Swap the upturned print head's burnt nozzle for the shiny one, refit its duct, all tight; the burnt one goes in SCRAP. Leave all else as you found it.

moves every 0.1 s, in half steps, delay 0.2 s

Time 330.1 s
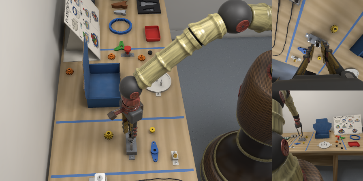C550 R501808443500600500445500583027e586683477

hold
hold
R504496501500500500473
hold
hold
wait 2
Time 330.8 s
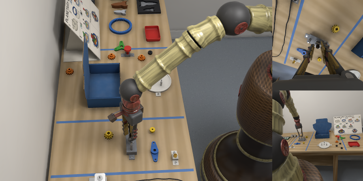C550 R501810443500600500445500583027e585684476

hold
hold
hold
hold
hold
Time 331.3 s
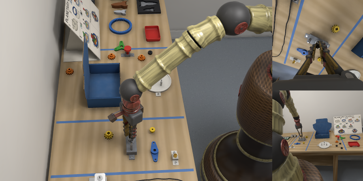C550 R501810443500600500445500583014e585684476

hold
hold
R501496503499454502500
R503494503499408502500
R501494503500386500500
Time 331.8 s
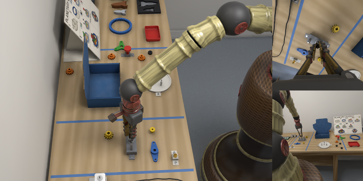C550 R501810443500600500437500577013e585684476

R501494503500384500500
R501494503500384500500
R501494503500386500500
R501494503500386500500
R501494503498386499500
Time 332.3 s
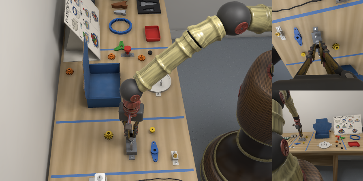C550 R501810443500600500401500486013e585684476

R501494503498386499500
R501494503500386500500
R501494503499384502500
R501494503499384502500
R501494503500386500500
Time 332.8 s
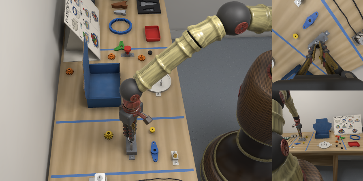C550 R501810443500600500460500408013e585684477

R501494503500386500500
R501494503500386500500
R501494503500384500500
R501494503500384500500
R502494501500386500500
